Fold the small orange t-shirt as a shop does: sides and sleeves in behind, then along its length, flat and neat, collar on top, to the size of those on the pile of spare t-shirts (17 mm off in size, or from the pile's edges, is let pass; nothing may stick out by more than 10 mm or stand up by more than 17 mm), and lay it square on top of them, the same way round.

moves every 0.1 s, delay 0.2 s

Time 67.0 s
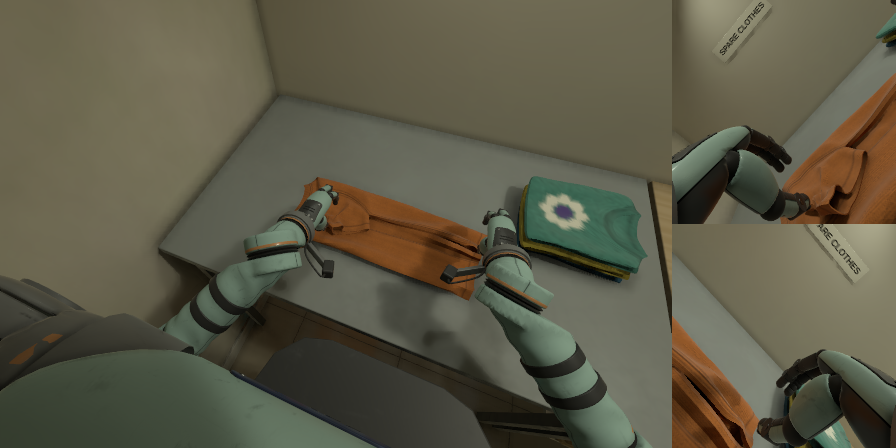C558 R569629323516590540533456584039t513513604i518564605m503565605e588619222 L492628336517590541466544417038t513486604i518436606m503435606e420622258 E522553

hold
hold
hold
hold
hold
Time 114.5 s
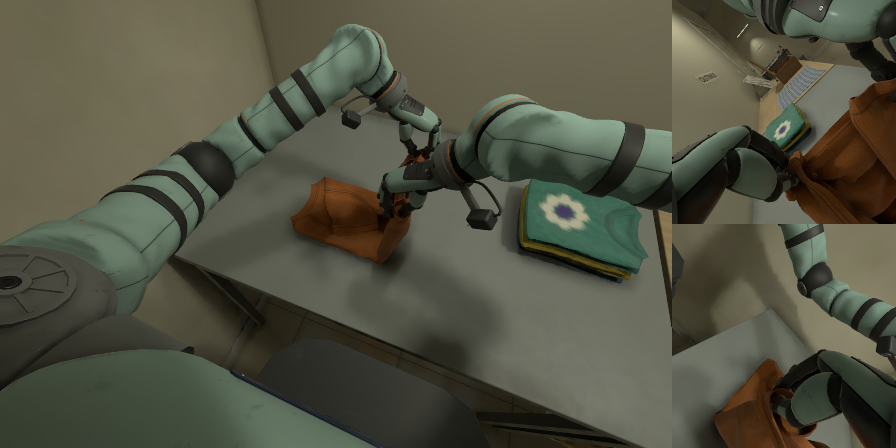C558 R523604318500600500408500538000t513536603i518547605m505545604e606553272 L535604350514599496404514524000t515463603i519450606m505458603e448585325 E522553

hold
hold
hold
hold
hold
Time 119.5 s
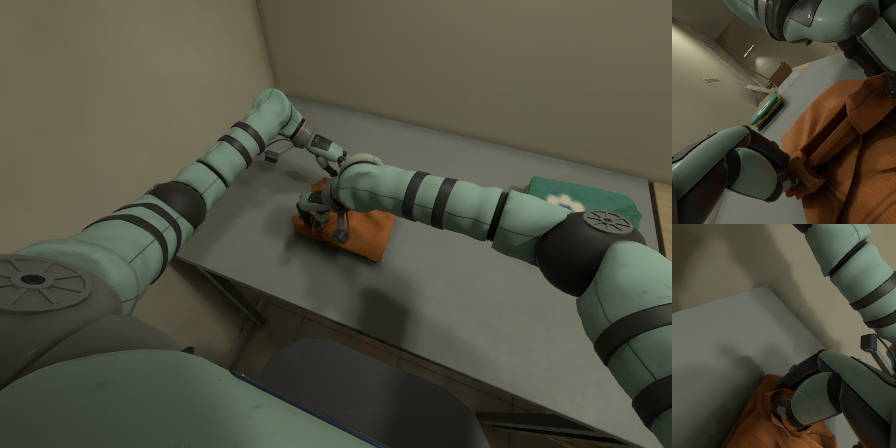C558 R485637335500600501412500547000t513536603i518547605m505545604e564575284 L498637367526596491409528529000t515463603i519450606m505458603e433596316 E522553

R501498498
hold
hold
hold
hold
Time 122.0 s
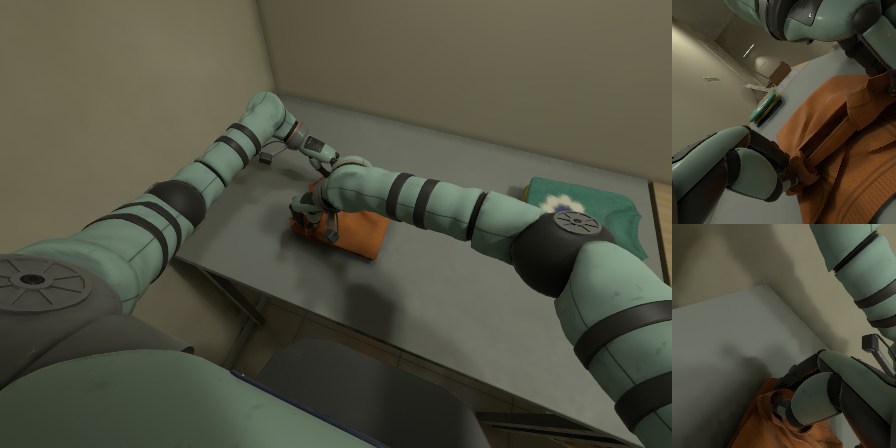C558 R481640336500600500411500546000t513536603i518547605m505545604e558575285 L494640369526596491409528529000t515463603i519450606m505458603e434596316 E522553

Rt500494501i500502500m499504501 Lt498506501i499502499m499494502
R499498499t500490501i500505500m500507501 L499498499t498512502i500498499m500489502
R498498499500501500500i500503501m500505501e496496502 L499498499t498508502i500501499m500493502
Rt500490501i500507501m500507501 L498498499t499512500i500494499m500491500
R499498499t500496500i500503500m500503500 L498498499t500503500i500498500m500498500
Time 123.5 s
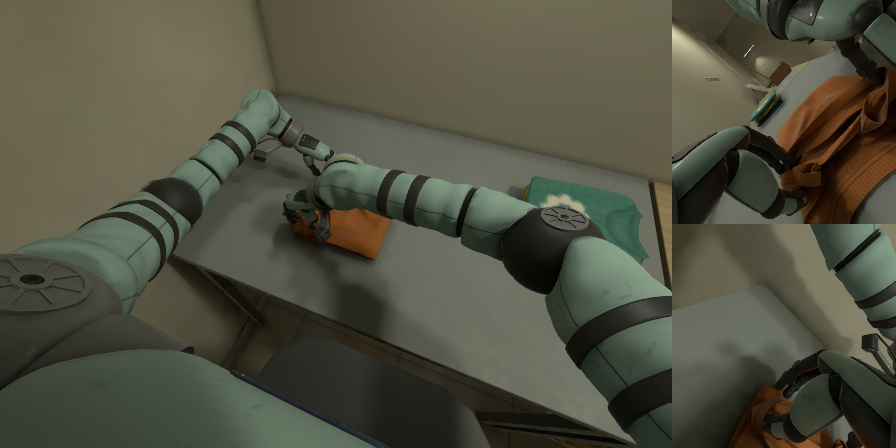C558 R477640337500600500412500547033t512517604i518563605m503563605e554574285 L490639370526596491409528529033t512483604i518438605m503437605e432595316 E522553

R497495500t500498500m500502500 L497495500500500501500t500502500
R497494500t500498500i500501500m500502500 L496494500t500502500m500498500
R497493499 L496493500501500501500i500499500m500499500
R497492499i500501500 L497493500i500499500m500499500
R498492500 L498492500500500501500
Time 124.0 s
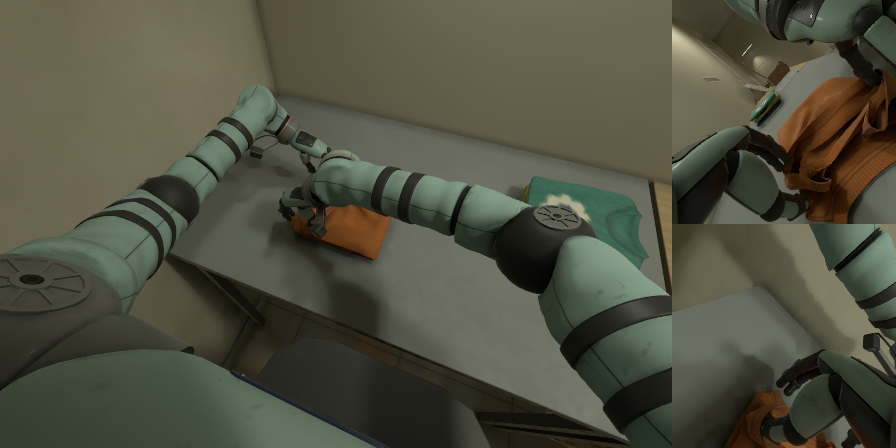C558 R475638338500600500412500547039t512514604i518565605m503565605e552573285 L488637371524597492408526530038t512486604i518435605m503435605e431594317 E522553

R499492500t501499500i500501500m500501500 L499492499500500502500t501501500i500499500m500499500
R500491499 L499492499501499502500
R500490498t500499500i500501500e500491503 L499491499501499502500i500499500
R500490498t500499500e500490503 L500489498501499503500t500501500
R500489499t500499500i500501500m500501500 L500489498501499503500t500501500i500499500
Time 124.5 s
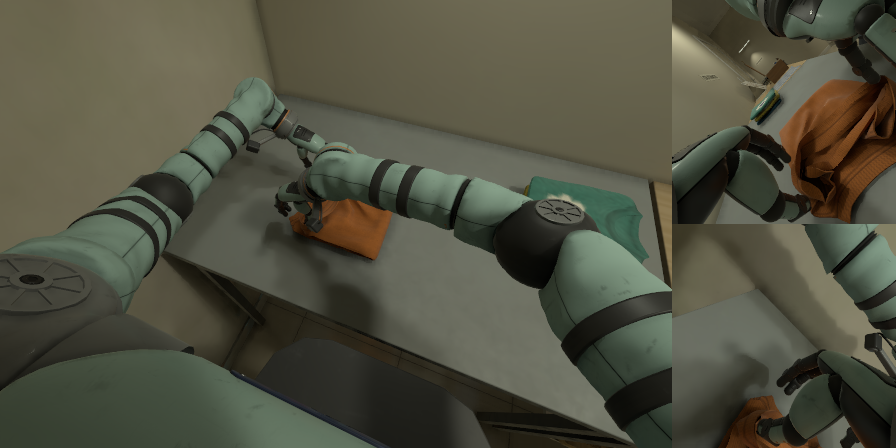C558 R474634338500600500412500547040t513513604i518566605m503566605e552570286 L487634371522597493407523530040t513487604i518434605m503434605e429592317 E522553

R500488498 L500488498501499502500
R501487498t500499500 L500487498501499502500t500501500m500499500
R501487498 L500486498501499503500
R501486498t500499500i500501500 L501486498t500501500i500499500
R500485498 L501485498500499502500
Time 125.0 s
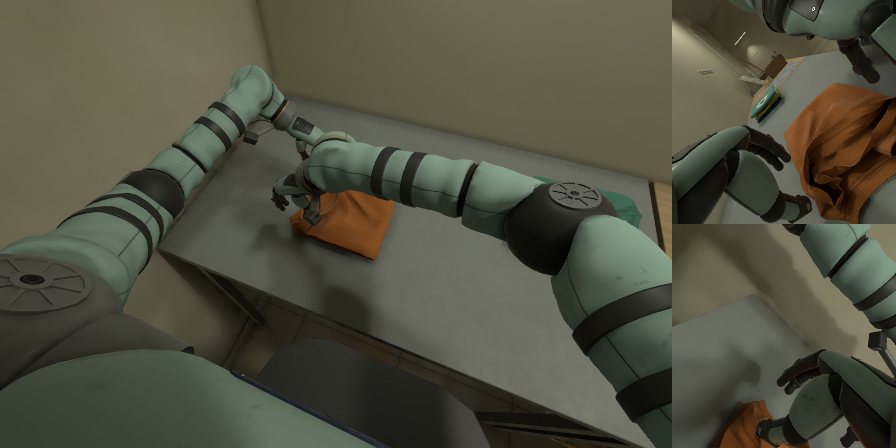C558 R474628339500600500412500547042t513512604i518566605m503567605e553566288 L487628371516599496406517528042t513488604i518433605m503433605e426590318 E522553

R500486499e500488502 L500486498501499503500
R501491499 L500491498
hold
hold
L501498499
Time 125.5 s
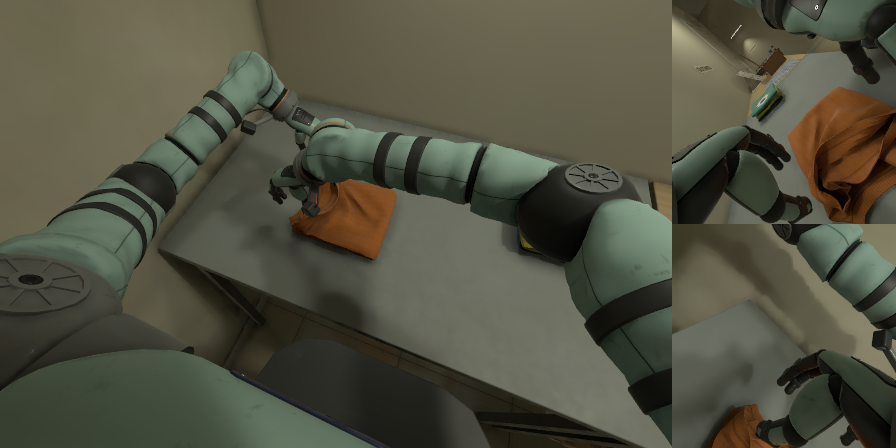C558 R474623339500600500412500547043t513511604i518567605m503567605e554561289 L487624371513599497405514527043t513489604i518433605m503433605e424588318 E522553

hold
hold
R503498498
R507497497501500500500
R511497497502499500500
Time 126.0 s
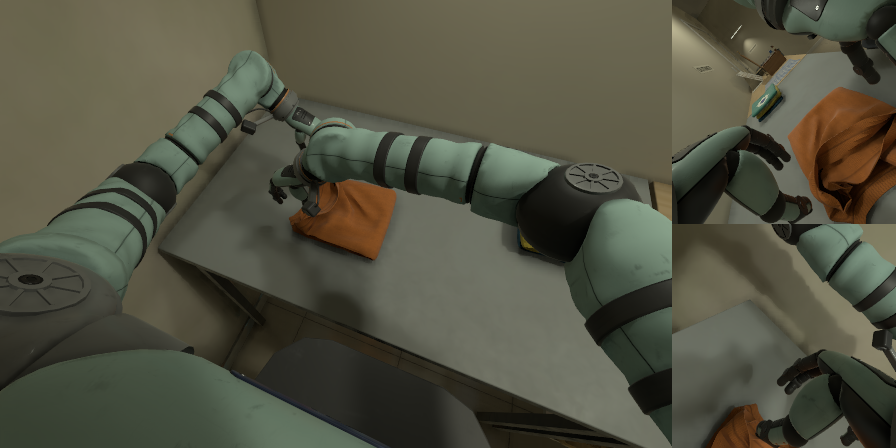C558 R475623339500600500412500547043t513511604i518567605m503567605e555561289 L487623371513599497405514527043t513489604i518433605m503433605e424588318 E522553

R515498497502499499500t500501500i500499500m500499500
R518498497503499499500
R520498497503499499500
R521498497503499499500
R522498497503499499500
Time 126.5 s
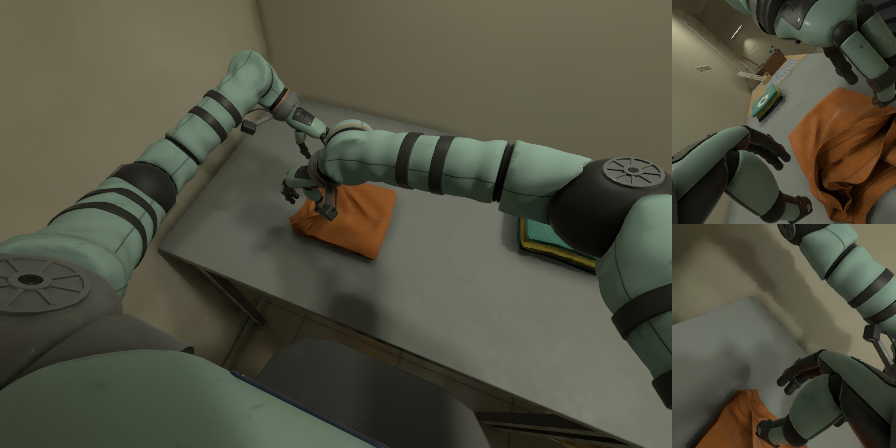C558 R483623338501600505411499546042t513512604i518567605m503566605e564559289 L487624371513599496405514527043t513489604i518433605m503433605e424588318 E522553

R522498497503498499500t500505500i499497500m500498500
R521499498504498499500t500501500i500499500m500499500 Lt500501500m500499500
R521499498505499499500t500505500i500497500m500498500 L500497498500499500500
R522500497505499498500t500499500i500499500m500499500 L500497497500497501500i500499500
R523501497505499498500i499500500e518497495 L500497495500495501500
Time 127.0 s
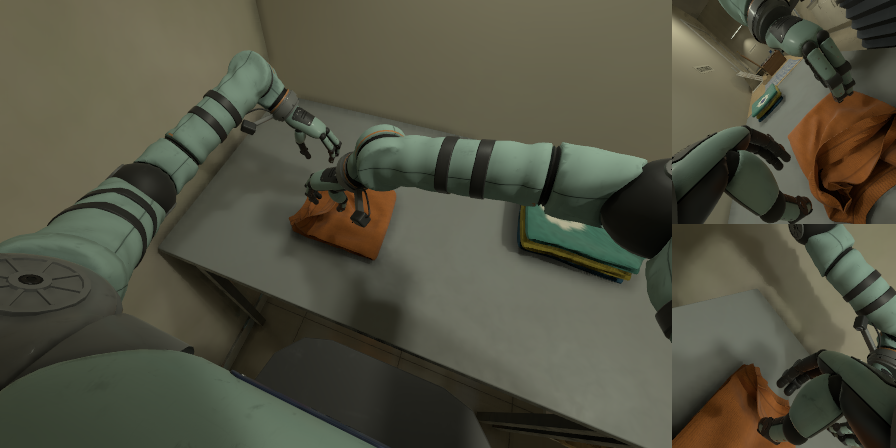C558 R495623338503599513410497543038t513515604i518565605m503565605e575559287 L487623371513599496405514527044t513489604i518433605m503432605e424588318 E522553

R523502497506499499500t500499500i500501500 L501497494500493501500t500501500i500498500m500499500
R523502497506498499500 L501497493500491501500
R523503498505498498500i501500500 L502497492500489502500t500502500m500498500
R522504498505499499500i500499500 L502496491500489502500
R520505498506499499500 L502497491500490502500t500502500i500499500m500498500
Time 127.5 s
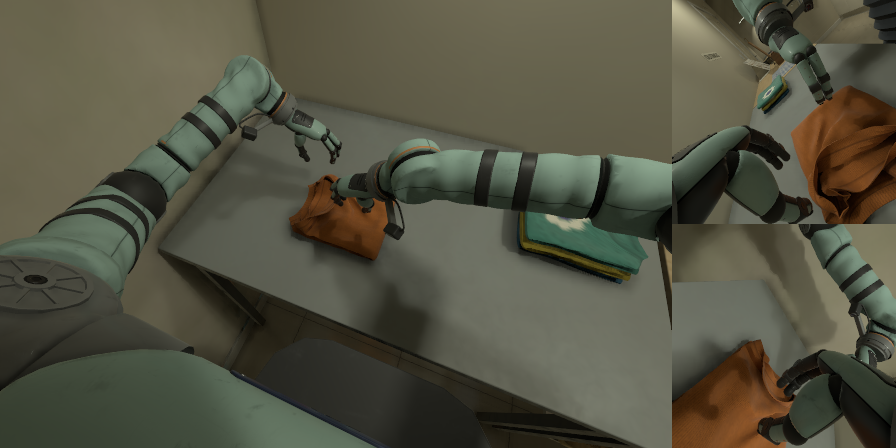C558 R507625338505597523409495540038t513514604i518565605m503564605e586559283 L487623368511599498401511512046t513490604i518431605m503431605e419590315 E522553

R519505498506499498500 L502497492500489502500
R518506498505499498500 L502498492500489502500t500502500i500498500
R515508498504499499500 L502498491500490501500m500499500
R513510499503499500500 L503498491500489501500m500499500
R511514499 L504498492500489501500
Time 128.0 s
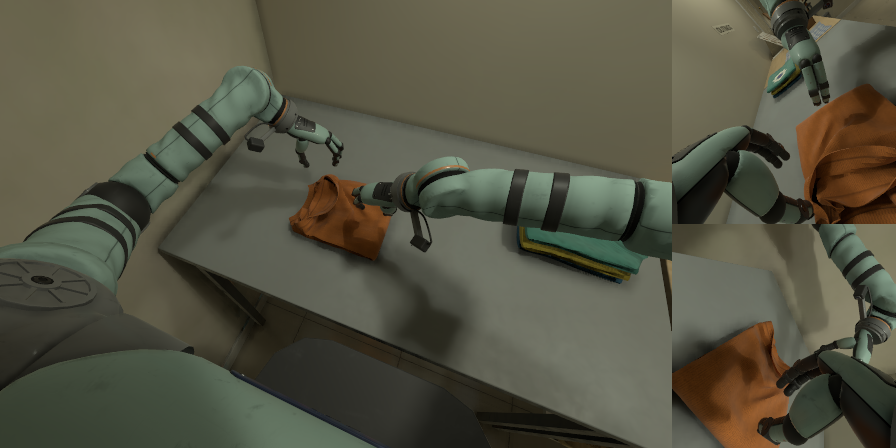C558 R517629338507594533408493538037t513514604i518564605m503564605e594563279 L488622364508600500401508492050t512492604i518429605m503429605e413591311 E522553

R509516500 L504499492500489501500t500501500i500499500m500499500e498505495
R506515499 L504498491499489501500e499505495
R502511499 L504498491499490502500t500502500i500498500m500499500
R501507499 L505499491500490502500t500501500m500499500
R500504498 L505499490500489501500t500501500m500498500
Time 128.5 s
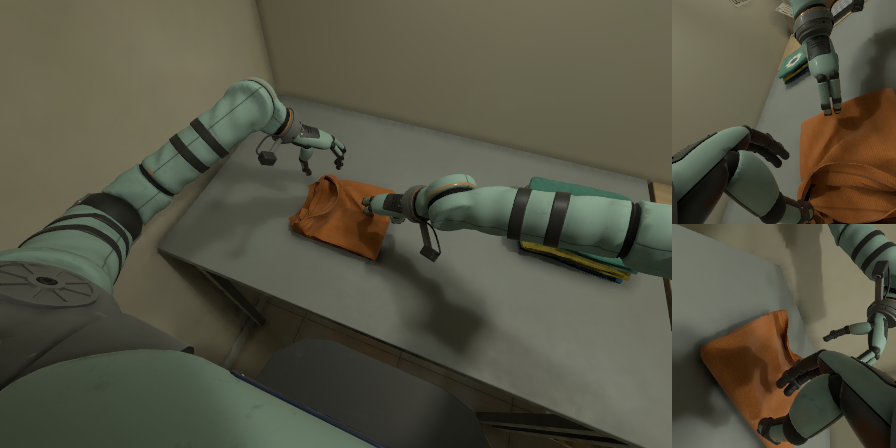C558 R521637338506594534408492537037t513514604i518564605m503564605e595568277 L490622360505600500404505471053t512493604i518428605m503428605e411593308 E522553

R500501498 L506499490499489501500m500499500
L506499490500489501500t500501500m500499500
L507499490500489501500
L507499490499489501500t500502500i500499500m500499500
L508500490499489501500
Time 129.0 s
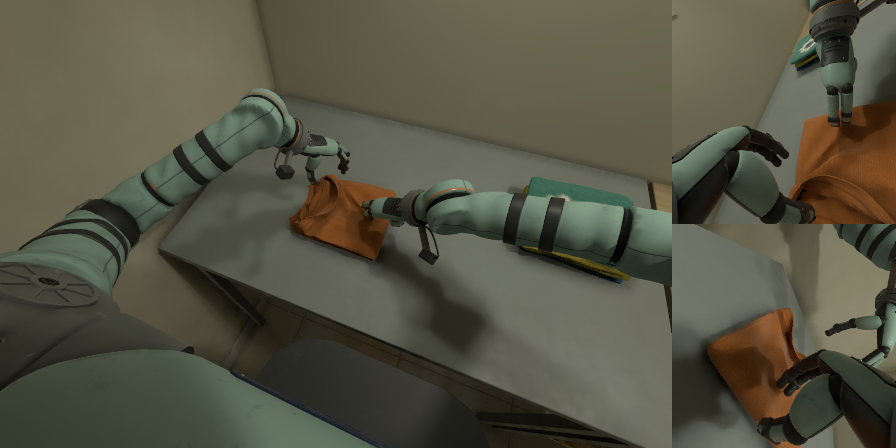C558 R521639338506594534408493538037t513514604i518564605m503564605e595570277 L493623356502600501413502451055t512494604i518427605m503427605e411595307 E522553

L508500490500490501500i500498500m500498500
L509501489500490501500
L510503489500489501500t500502500i500498500m500498500
L511509488500489501500
L512514487500491500500
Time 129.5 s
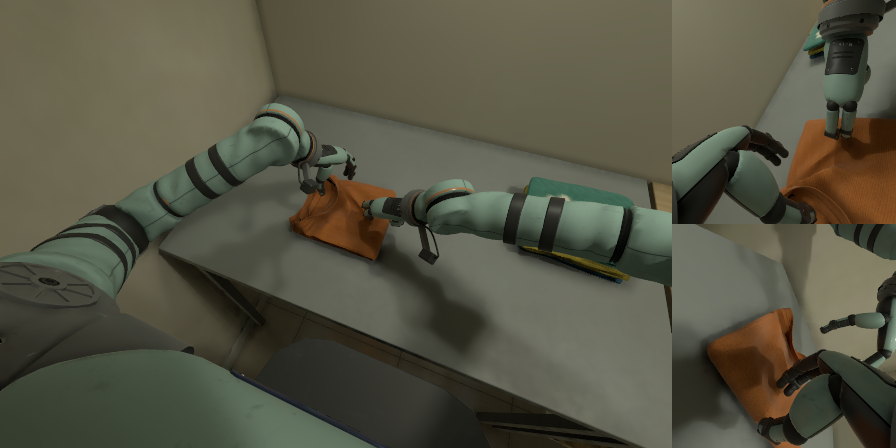C558 R521639338506594534408493538037t513514604i518564605m503564605e595570277 L497624351500600500425500434058t512496604i518425605m503425605e414598306 E522553

L508516491500493500500
L504516494500496500500
L502514497
L500512498
L500509498
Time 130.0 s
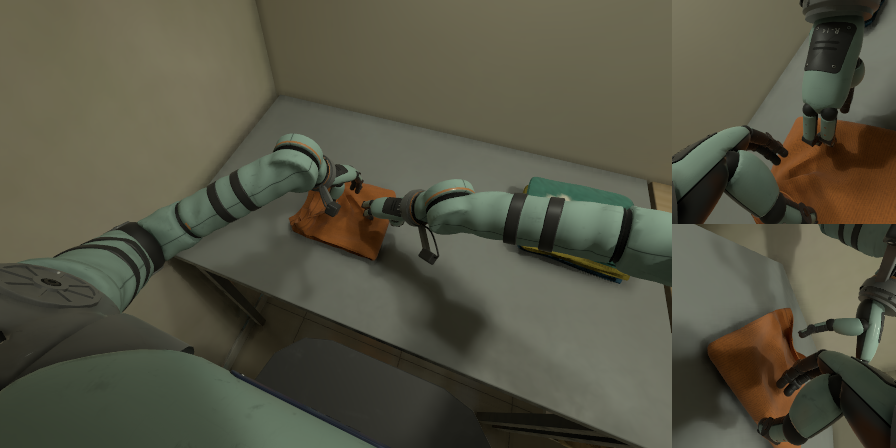C558 R521639338506594534408493538037t513514604i518564605m503564605e594570277 L501633347500600500433500426060t512497604i518424605m503424605e418604302 E522553

L500505499
hold
L501499499
hold
hold
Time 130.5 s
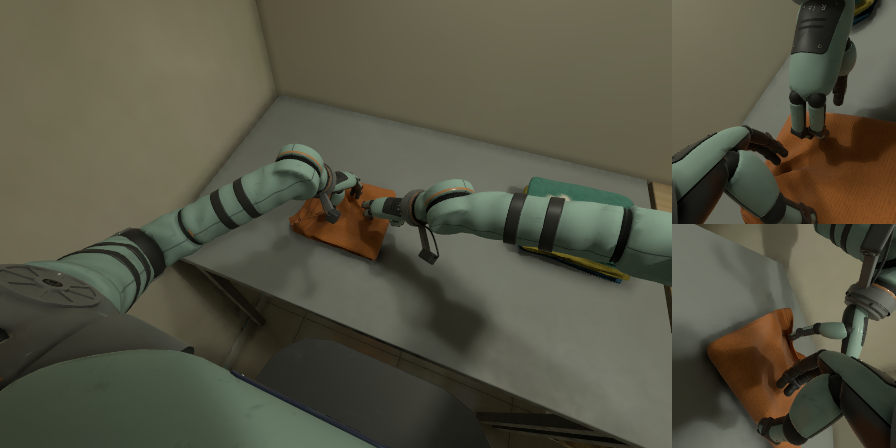C558 R521639338506594534408493538037t513514604i518564605m503564605e595570277 L501637347500600500432500426060t512497604i518424605m503424605e418605301 E522553

R500499499 L500499499
R500501499 L500500499
R500502499 L500501499500499500500
R500503499 L500503499
R500505498 L500504499
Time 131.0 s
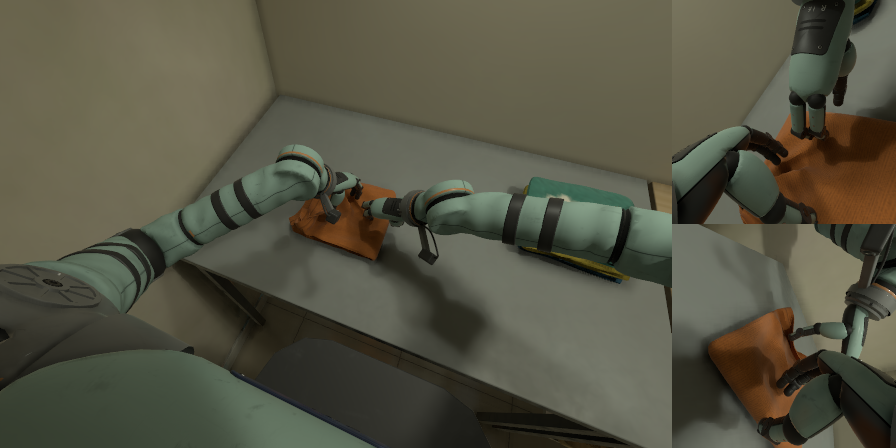C558 R521640339506594534408493538037t513514604i518564605m503564605e594570277 L501637347501600500433500426060t512497604i518424605m503424605e418606300 E522553

R500506498 L500504498
R501505499500500499500 L500504498501500501500
R501505499 L500504499
R500504499 L500504499
R500503499 L501503499
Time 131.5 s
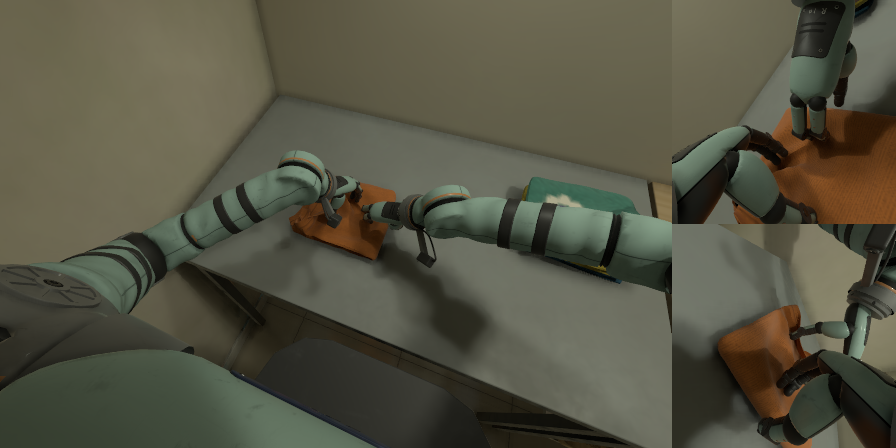C558 R521643339507594534408493537037t513514604i518564605m503564605e593572277 L501640347500600500433500426060t512497604i518424605m503424605e418607299 E522553

hold
R500500498 L500499499
R500500499 L500499499500499500500
hold
hold
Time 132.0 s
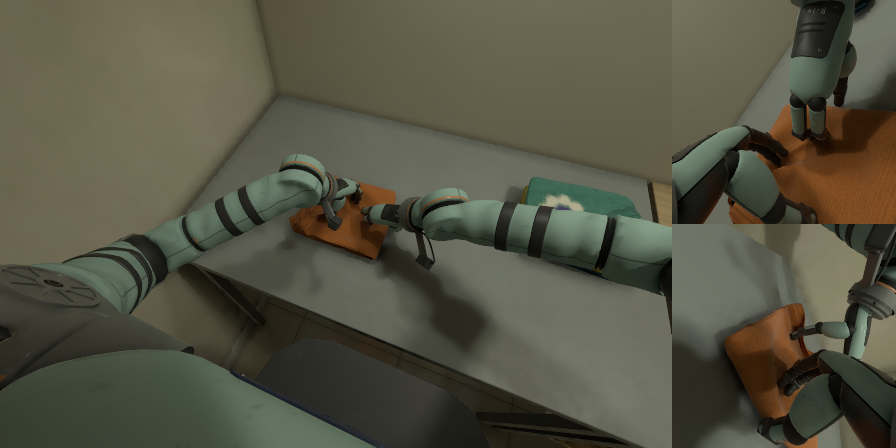C558 R521645339507594534408493537037t513514604i518564605m503564605e593573276 L501642347500600500434500425060t512497604i518424605m503424605e418607299 E522553

hold
hold
R500500498
R500501498
hold
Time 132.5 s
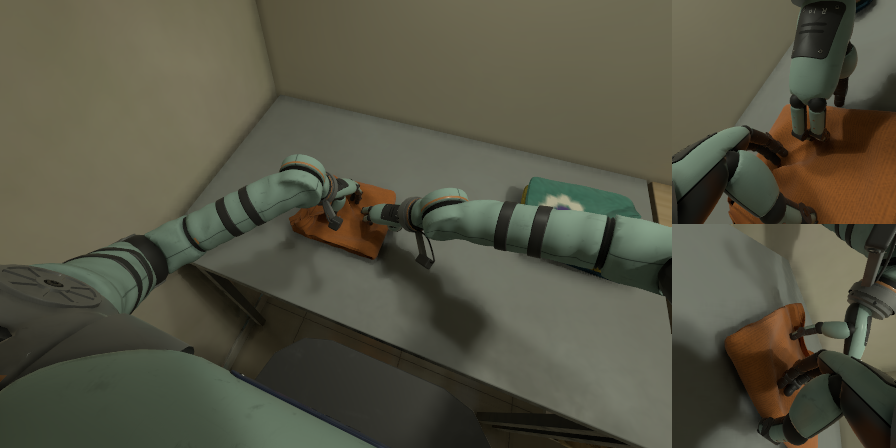C558 R521645339507594534408493537037t513514604i518564605m503564605e593573276 L501642347500600500434500425060t512497604i518424605m503424605e419607299 E522553

hold
hold
hold
Ri501501500
hold
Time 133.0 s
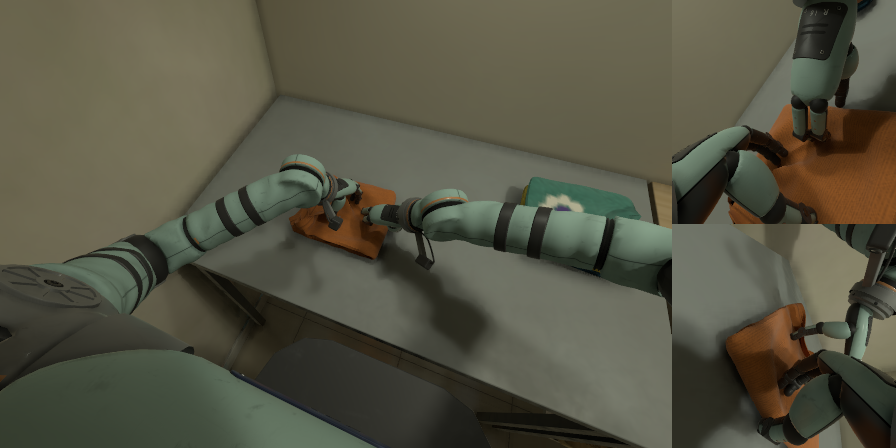C558 R521645339507594534408493538037t513514604i517563605m503564605e593574276 L501642347500600500434500425060t512497604i518424605m503424605e419607299 E522553

hold
hold
hold
L499499500
L497499501500499500500
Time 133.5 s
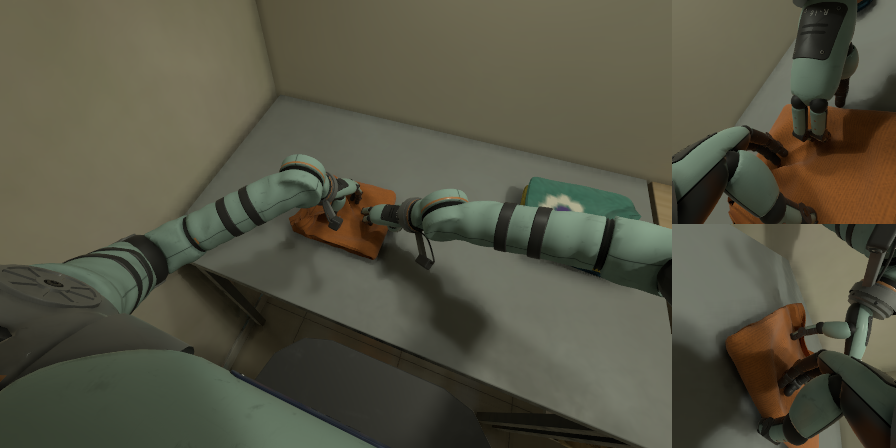C558 R521645339507594534408493538037t513514604i518564605m503564605e593574276 L501642347500600500434500425060t512497604i518424605m503424605e419607299 E522553

L494499501500498500500
L493499502500498500500
L491499503500497500500
L490499503500497500500
L490499503500496500500
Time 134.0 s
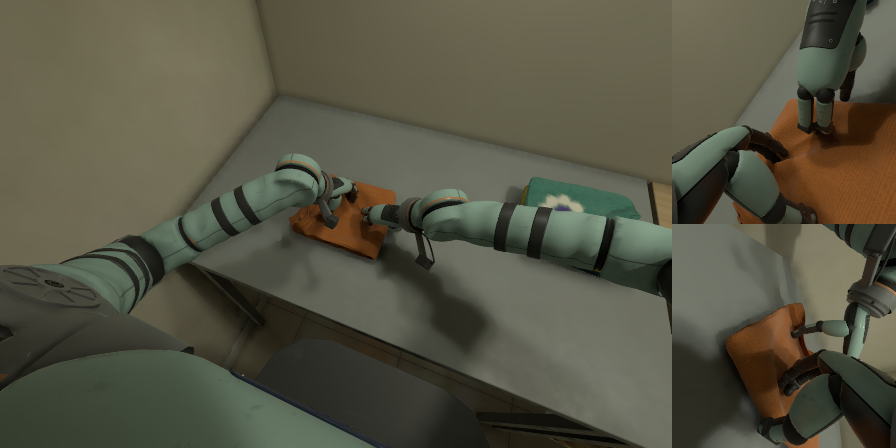C558 R521645339507594534408493538037t513514604i518564605m503564605e593574276 L497642349500600500436500423060t512497604i518424605m503424605e417607298 E522553

L490499504500496500500
Ri501500501 L489498504500496500500
L489498503500495500500
L490499503500495500500
L490499504500495500500
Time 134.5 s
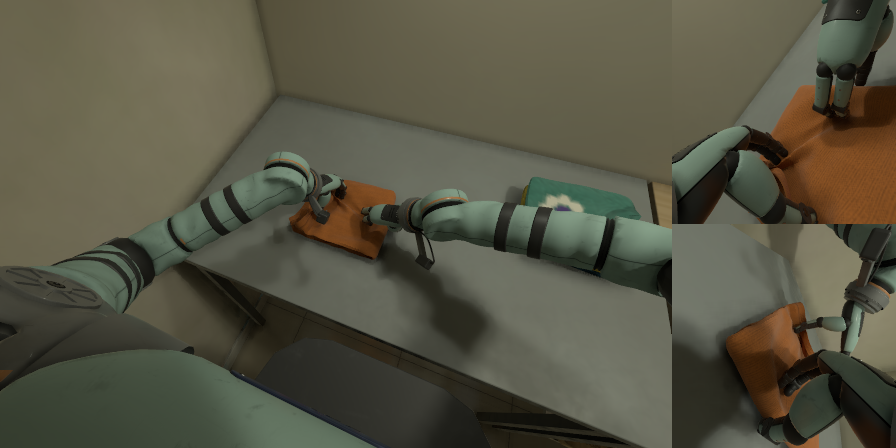C558 R521645339507594534408493538037t513514604i518563606m503564605e593574276 L491642351500600500443500418060t512497604i518424605m503424605e413606296 E522553

Ri501501500 L490499504501495500500
L489498503501495500500
L489498503500495500500
L489499504500496501500
L490499504500495501500
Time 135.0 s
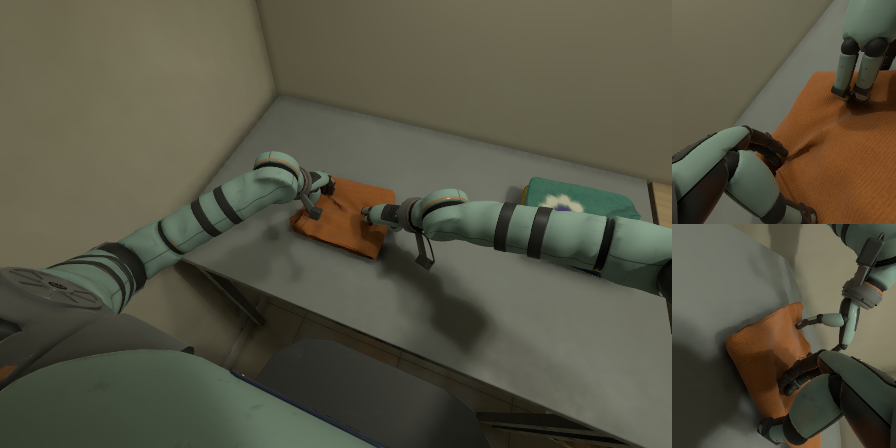C558 R521645339507594534408493538037t513514604i518564606m503564605e593574276 L485642353500600500451500413060t512497604i518424605m503424605e411606295 E522553

L490498503500495500500
Ri500501500 L490498503500495500500
L491499503500495500500
L492499502500496500500
L494498502500497500500
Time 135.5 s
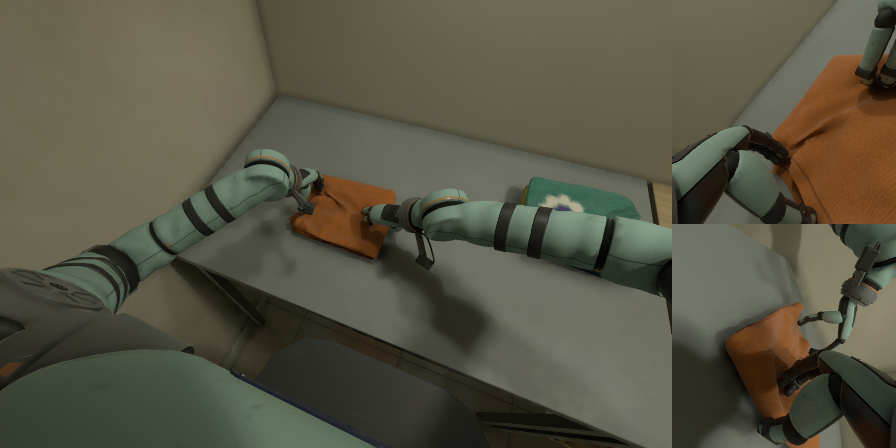C558 R521645339507594534408493538037t513514604i518564605m503564605e593574276 L480642356500600500459500409060t512497604i518424605m503424605e409605293 E522553

Ri501501500 L496498501
L498499500501499500500
hold
L500498499
hold
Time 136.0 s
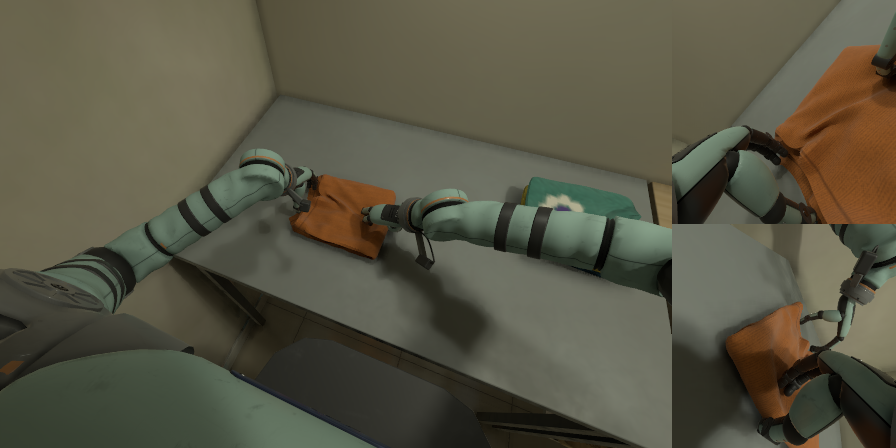C558 R521645339507594534408493538037t513514604i518564605m503564605e593574276 L478642357500600500462500408060t512497604i518424605m503424605e408605292 E522553

hold
L500497499
L500494500t500499500i500502500
L500492500500499500500i500501500m500501500
L500490500t500497500i500503500m500503500
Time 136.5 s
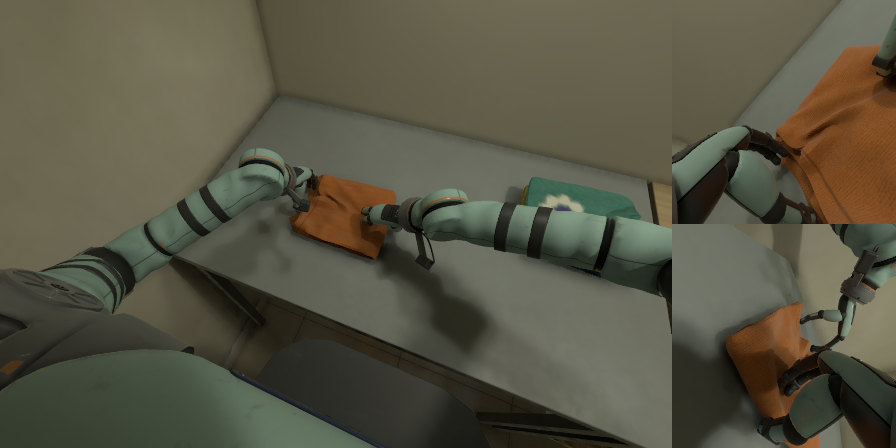C558 R521645339507594534408493538037t513514604i518564605m503564605e593574276 L477641357500600500462500408060t512497604i518424605m503424605e408605293 E522553

Ri500501500 L500489501499500501500t501493500i499505500
L501489502t500498500i500503500
L503491503t500494500i500504500m500502500
L505493503t500487499i500509500m500506500
L507494504t500499500i500502500m500501500
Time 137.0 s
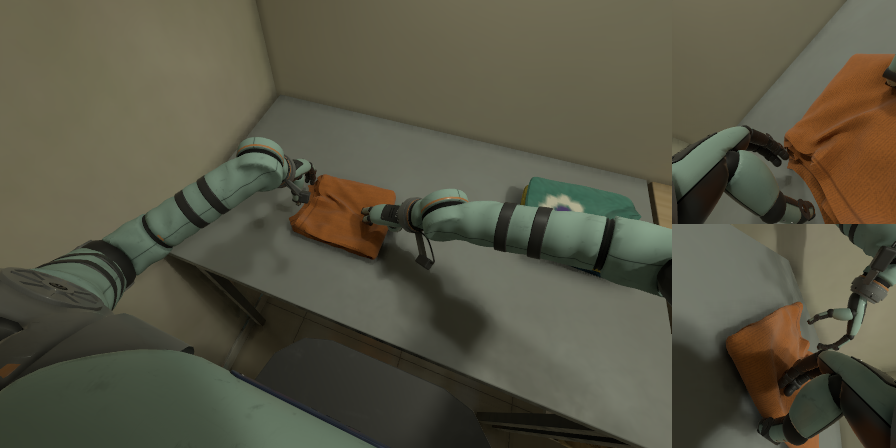C558 R521645339507594534408493538037t513514604i518564605m503564605e593574276 L478637358500600499462499407052t513493604i518429605m503427605e408603295 E522553

L509494505t500493500i500506500m500504500
L511495505t500504500i500497500m500501500
Ri501501500 L512496505t500501500i500499500m500503500
L511497504
L509499503i500501500m500502500
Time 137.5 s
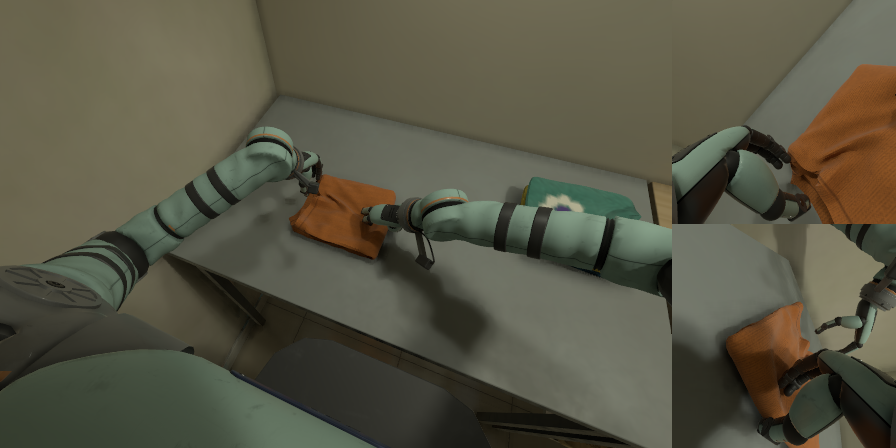C558 R521645339507594534408493538037t513514604i518564605m503564605e593574276 L483635361500600499462499407043t513487604i518433605m503431605e413604299 E522553

L509503502t500496500i500503500m500501500
L508507501t500499500i500501500m500502500
L505508500t500495500i500503500
L502508500t500501500i500499500m500501500
Ri500501501 L501508499
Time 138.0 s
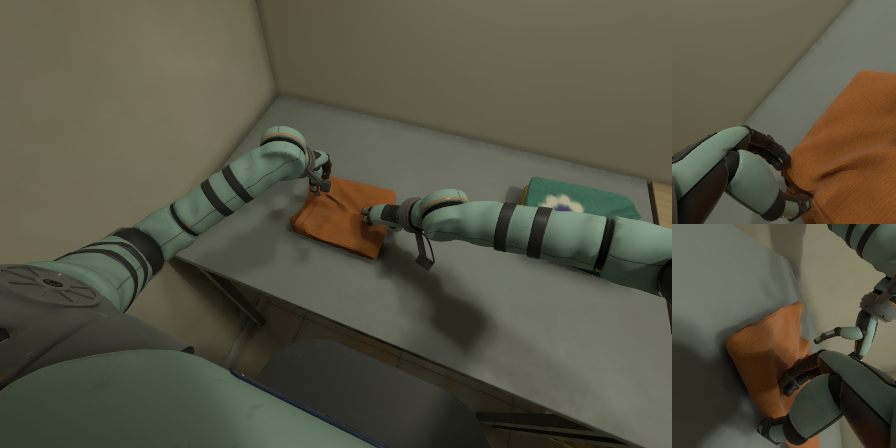C558 R521645339507594534408493538037t513514604i518564605m503564605e593574276 L487638363500600499462499407039t513486604i518435605m503434605e417605301 E522553

R500500499 L500508499i500499500
L500507499
L500505499
Ri501501500 L500503499
L500502499
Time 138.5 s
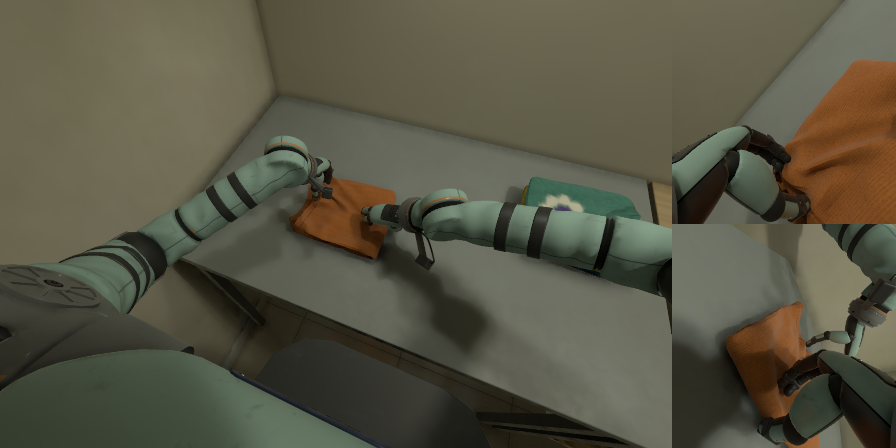C558 R521645339507594534408493538037t513514604i517564606m503564605e593574276 L487642363500600499462499407040t513487604i518434605m503434605e418606299 E522553

hold
hold
hold
L501499500t500502500i500498500m500498500
L501499501t500503500i500497500m500497500
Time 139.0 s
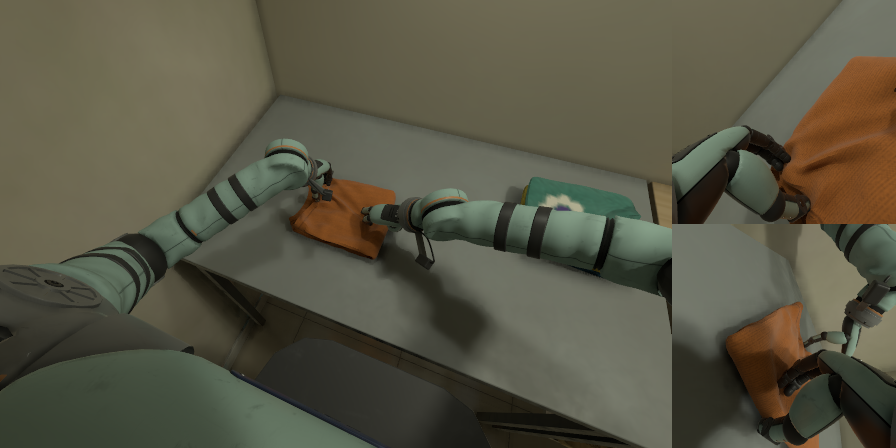C558 R521645339507594534408493538037t513514604i518564605m503564605e593573276 L487643363500600499462499407040t513487604i518434605m503434605e418606299 E522553

L501499501501499500500i500497500m500496500
L501499501t500503500m500496500
Lt500503500i500498500m500497500
L501499500i500498500
L501499500t500503500i500497500m500498500
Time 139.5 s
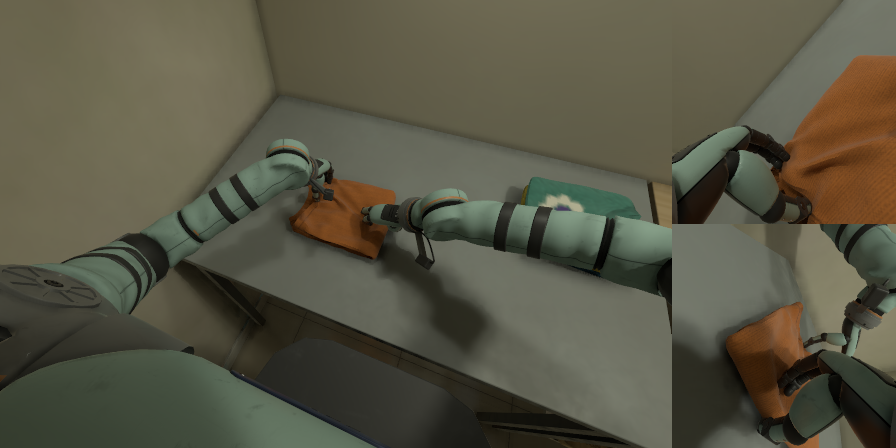C558 R521645339507594534408493538037t513514604i518564605m503564605e592574276 L487644364500600500463500407047t512490604i518431605m503430605e418607299 E522553

hold
Lt500503500i500497500m500498500
L500499500
Ri500501500 L500500500
hold
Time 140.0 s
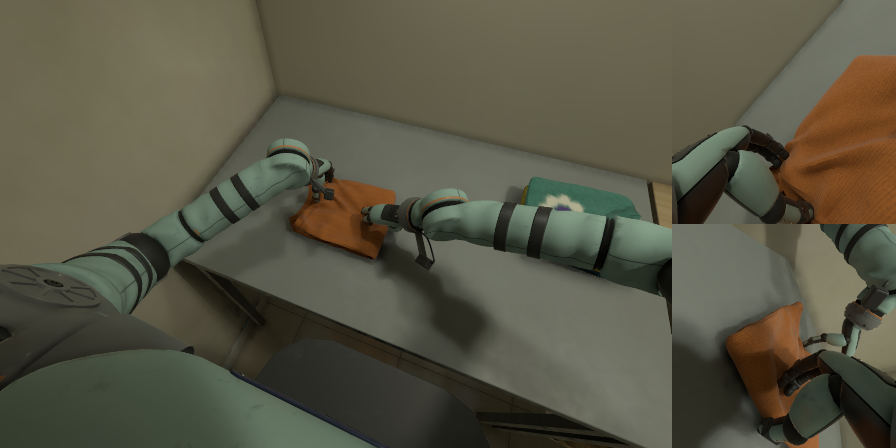C558 R521645339507594534408493538037t513514604i518564605m503564605e592574276 L487644364500600500463500407053t512494604i518428605m503428605e418607300 E522553

L501500499
Li500499500
L500496499
L499492499i500498500
L499488499
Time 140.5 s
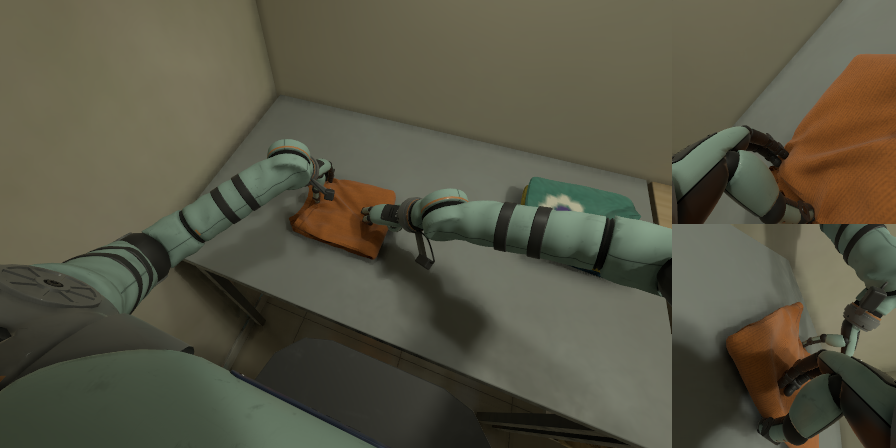C558 R521645339507594534408493538037t513514604i518564605m503564605e592574276 L488644364500600500463500407054t512494604i518427605m503427605e419607300 E522553

L499484499i500499500
L499481499i500501500
L499480499i500501500
L499481499
Ri501501501 L498482499500501500500
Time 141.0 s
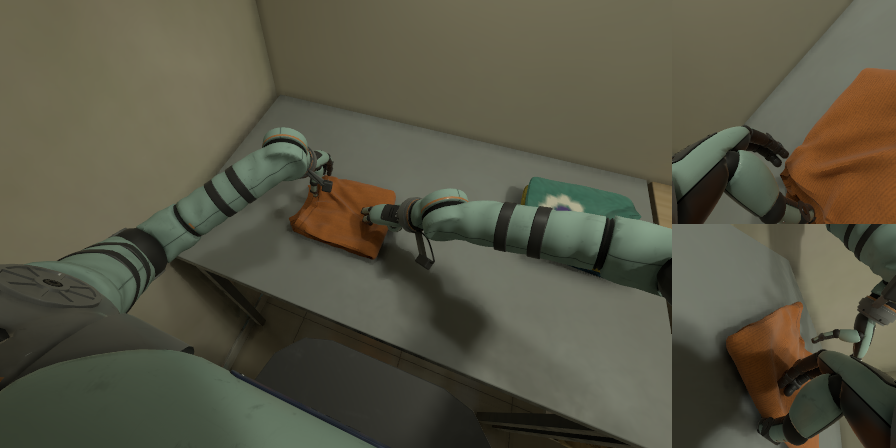C558 R521645339507594534408493537037t513514604i518564605m503564605e592574276 L487636364500600500463500407055t512495604i518427605m503427605e417605301 E522553

L497484498500503500500
L497486497500505500500
L495487497500507500500
L493487496500507500500
L491488495500507500500
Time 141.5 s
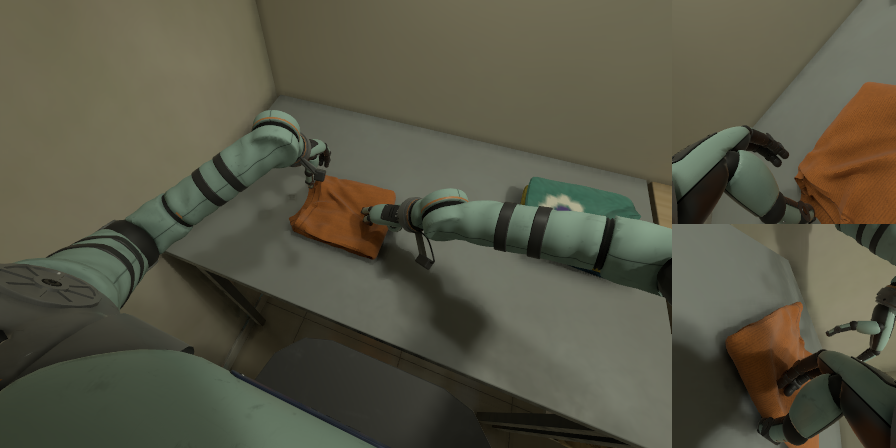C558 R521645339507594534408493538037t513514604i518564606m503564605e592573276 L485628363500600500457500410055t512495604i518427605m503427605e414601303 E522553

Ri500501500 L490488494500507500500
L489489493500507500500
L488490493500507500500
L487490493500506500500
L488490492500506500500
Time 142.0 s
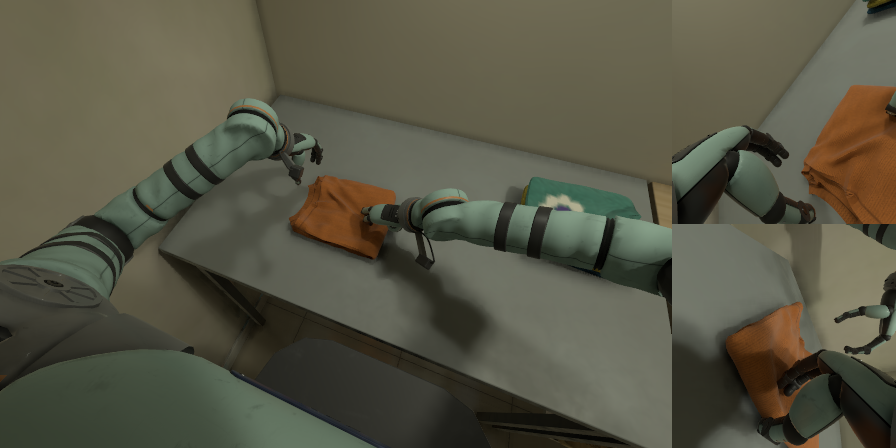C558 R521645339507594534408493537037t513514604i518563606m503564605e593573276 L479622361500600501445501416055t512495604i518427605m503427605e406596302 E522553

Ri501502499 L493493495
hold
L500499499
hold
Ri500501501
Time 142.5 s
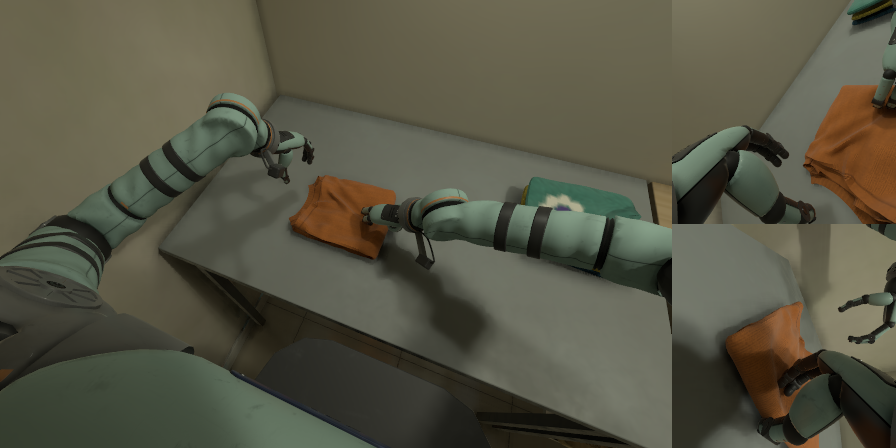C558 R521645339507594534408493538037t513514604i518564604m503564605e593574276 L476620359500600501441501420055t512495604i518427605m503427605e402594300 E522553

hold
hold
R501501499501500501500
R501501499501500503500
R501500498501500503500 L501498499500501500500
